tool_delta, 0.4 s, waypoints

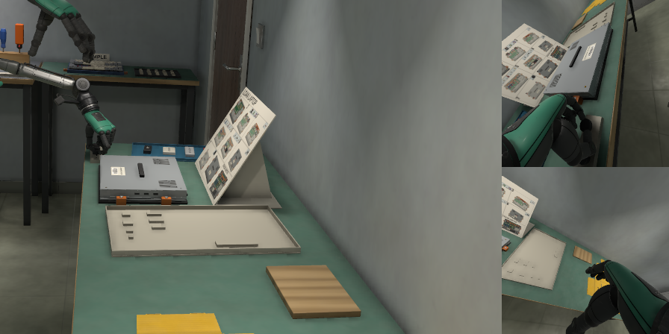R -373 216 1495, 0 100 0, 100 0 -6, 96, tips 15 -12 123, 21 106 124, 4 106 125, -13 107 122, -28 104 102. L -438 636 2238, 0 100 0, -79 0 62, 10, tips 18 -29 107, 18 -64 108, 6 -43 65, -10 -41 57, -22 -41 52. Base. Camera 658, 2 27 96, 100 -8 0

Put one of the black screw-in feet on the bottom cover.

R500500500 L505471453500500484490t501492496i502509496m500499498r499498499l500499499 B500500500
